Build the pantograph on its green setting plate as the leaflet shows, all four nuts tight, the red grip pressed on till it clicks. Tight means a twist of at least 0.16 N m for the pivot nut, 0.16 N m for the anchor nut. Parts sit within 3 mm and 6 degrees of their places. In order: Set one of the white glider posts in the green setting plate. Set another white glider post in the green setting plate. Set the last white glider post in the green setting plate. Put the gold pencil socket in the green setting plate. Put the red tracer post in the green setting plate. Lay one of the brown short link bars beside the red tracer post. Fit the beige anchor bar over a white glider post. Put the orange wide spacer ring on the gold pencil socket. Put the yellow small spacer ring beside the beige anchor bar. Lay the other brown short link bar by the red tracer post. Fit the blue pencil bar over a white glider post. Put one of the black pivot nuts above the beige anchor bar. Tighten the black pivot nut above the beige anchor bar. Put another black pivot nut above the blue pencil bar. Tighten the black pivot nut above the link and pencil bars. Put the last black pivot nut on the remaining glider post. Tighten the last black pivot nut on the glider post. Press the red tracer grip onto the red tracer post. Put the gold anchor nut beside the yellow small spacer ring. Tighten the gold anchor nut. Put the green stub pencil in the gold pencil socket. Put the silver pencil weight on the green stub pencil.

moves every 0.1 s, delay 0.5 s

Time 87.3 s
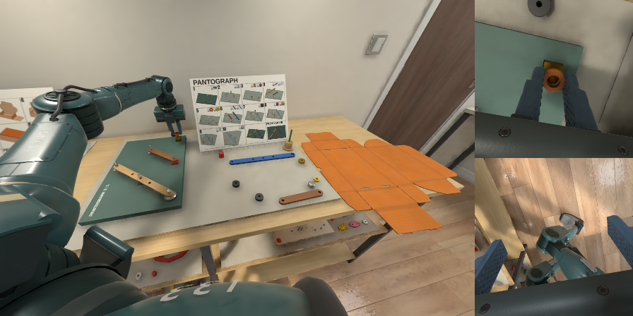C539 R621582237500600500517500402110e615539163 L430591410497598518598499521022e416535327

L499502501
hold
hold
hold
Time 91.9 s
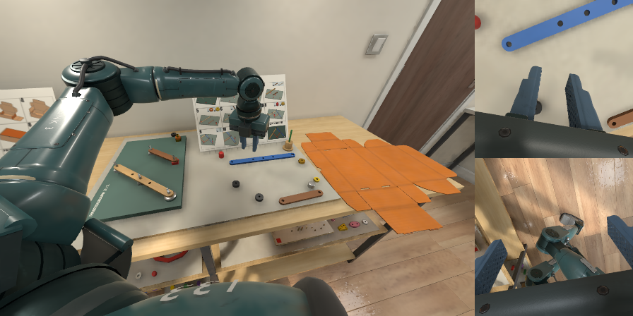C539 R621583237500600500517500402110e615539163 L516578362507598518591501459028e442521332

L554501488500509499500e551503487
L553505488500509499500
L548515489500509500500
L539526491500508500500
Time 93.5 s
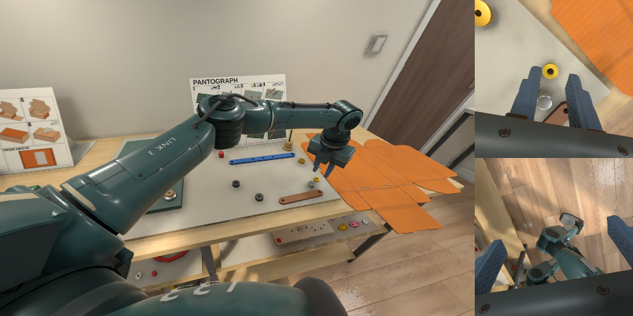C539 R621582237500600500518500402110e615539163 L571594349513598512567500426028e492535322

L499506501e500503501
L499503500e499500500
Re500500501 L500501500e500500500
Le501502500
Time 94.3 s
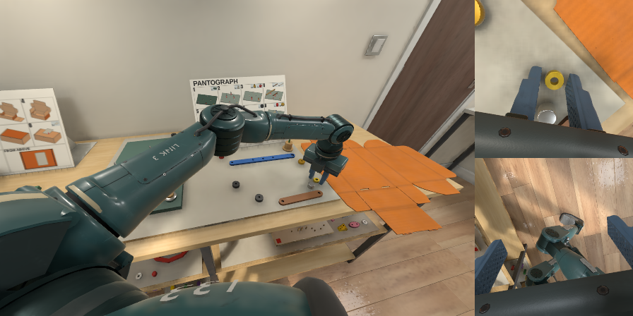C539 R621582237500600500518500402110e615539163 L570602350513598512567500426028e492538322

hold
hold
L500498500
L498489499
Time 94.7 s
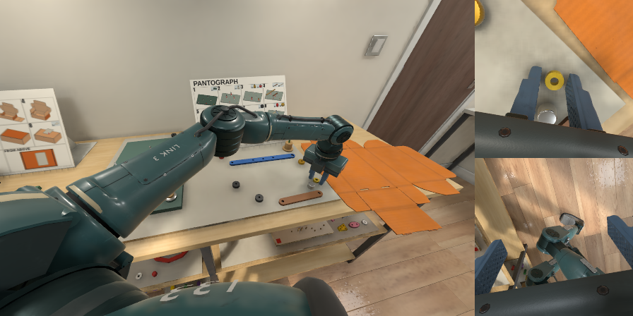C539 R621583237500600500517500402110e615538162 L571604350513598512568500426028e492540322

L494479499
L478476497
L461479493e456477520
L449486491e445480521
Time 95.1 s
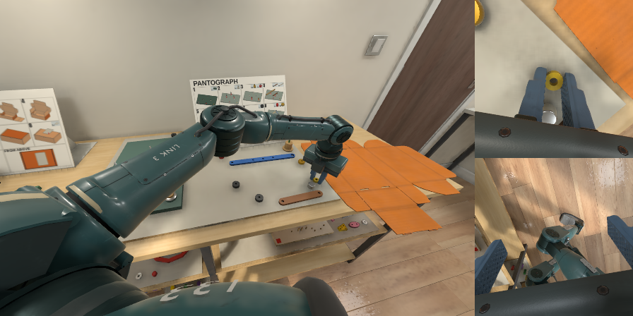C539 R621583237500600500517500402110e615538162 L571604350513598512568500426018e492540322

L445492490e443483516
L444496490
L443497490
L443497490
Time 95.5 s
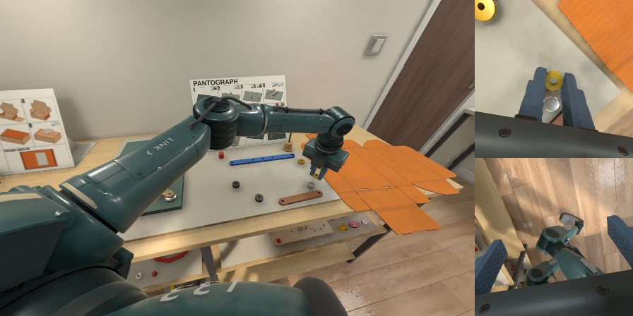C539 R620583237500600500517500402110e615539163 L564596349513598513568500426018e481533328

L443497491
L443498490e444497496
L443497490e443495491
L443497490
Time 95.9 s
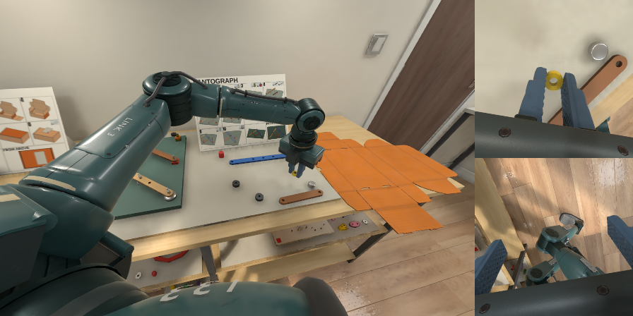C539 R620582237499600500517500402110e615538163 L542591345514598513567500426018e457526333

L443497491
L443498491
L444497490
L443497490
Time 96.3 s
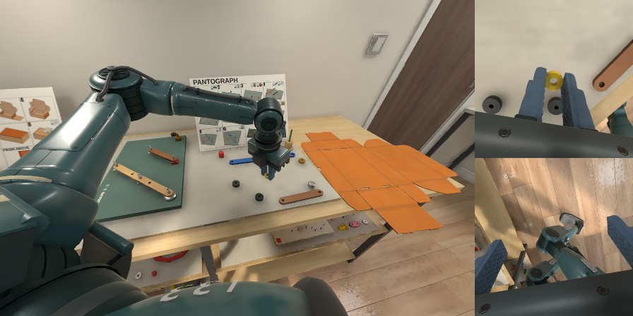C539 R621582237500600500517500402110e615538163 L519590341514598513567500426018e434525331

L443497491
L443497491
L444497490
L446497491
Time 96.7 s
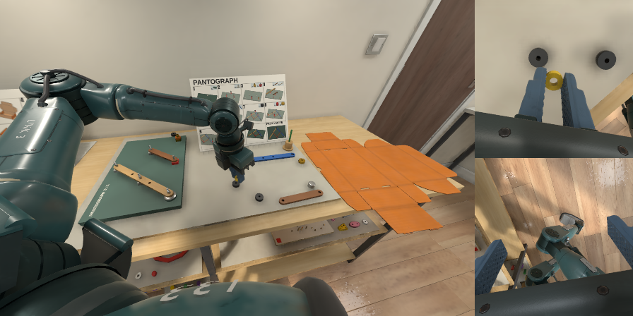C539 R621582237500600500517500402110e615538163 L495589337514598513567500426018e410527323

L448498491
L456498493
L467498494
L481499497
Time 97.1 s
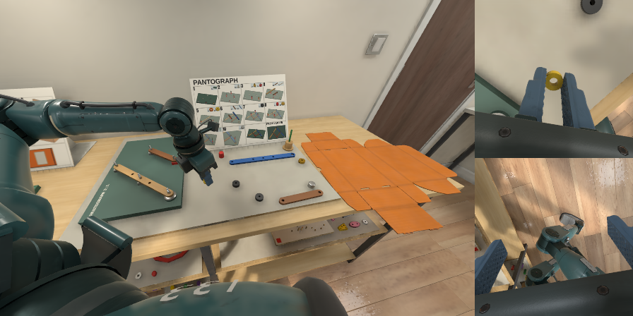C539 R621582237500600500517500402110e615538163 L471587333514598513568500426018e389535305

hold
hold
hold
L500505500
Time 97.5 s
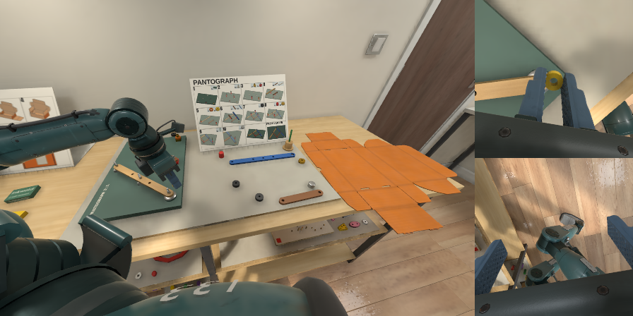C539 R621582237500600500517500402110e615538163 L452586330513598513568501426018e378543287

L500509500
L500509500
L500506500
L500505500
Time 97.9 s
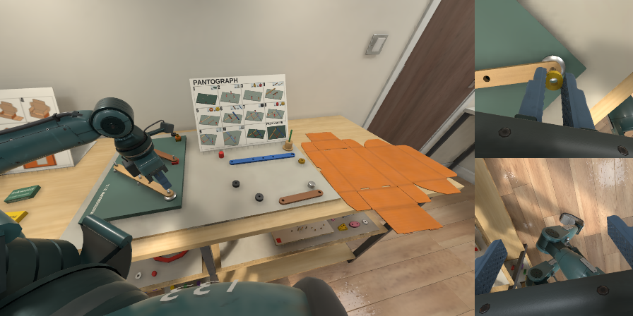C539 R621582237500600500517500402110e615538163 L448586329513598513568501426018e377544285

L500505500
L500505500
L500506500
L500505501
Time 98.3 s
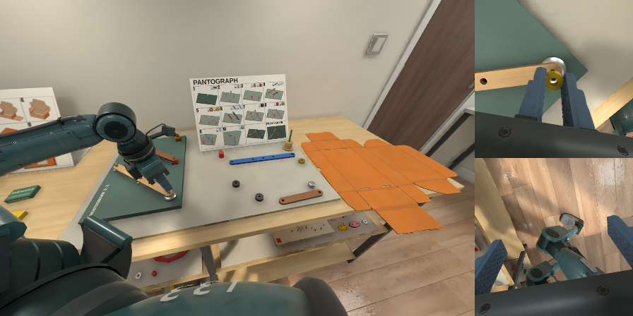C539 R621582237500600500517500402110e615538163 L448589329513598513568501426018e377544285

L500504502
L501502500
L501501498
L500501499
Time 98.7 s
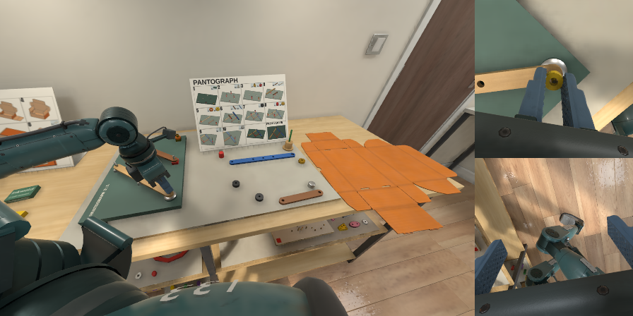C539 R621582237500600500517500402110e615538163 L448591329513598513568501426018e377544284

L498502501
L499501501
L501501501
L500501500
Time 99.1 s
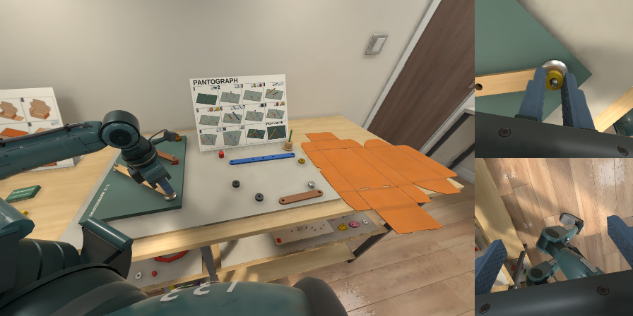C539 R621582237500600500517500402110e615538163 L449592329513598513568501426018e377544284

L499501499
L499501499
L500503501
L500504501
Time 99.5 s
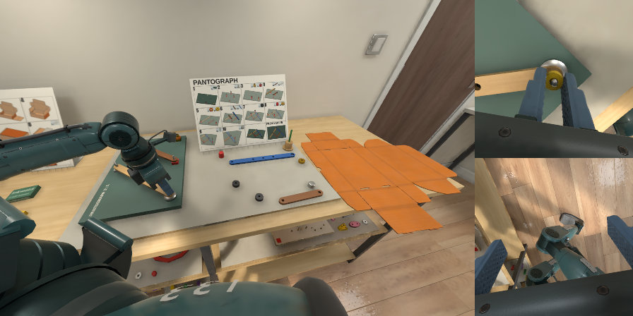C539 R621582237500600500517500402110e615538163 L448593329513598512568500426018e377544284

L500504501
L500503500
hold
hold
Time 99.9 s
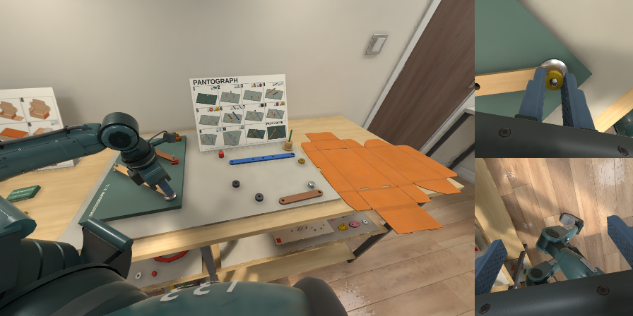C539 R621582237500600500517500402110e615538163 L448593329513598513568501426018e377544284

L500501500500500500515
L500501500500500500510
hold
hold
